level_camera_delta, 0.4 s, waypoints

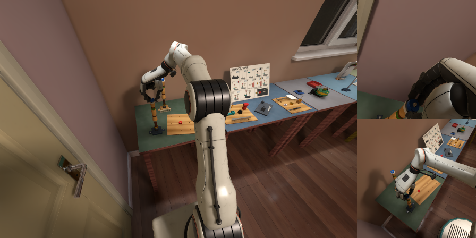R -153 453 677, -8 100 0, -100 -8 4, 24, tips 21 44 177, 34 89 178, 9 88 178, -14 57 94, -31 55 85. Camera 738, 0 67 74, 100 0 0

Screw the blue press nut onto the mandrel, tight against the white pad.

R500500500501536500480t504535487i496477493m499479491r500500493l501502493
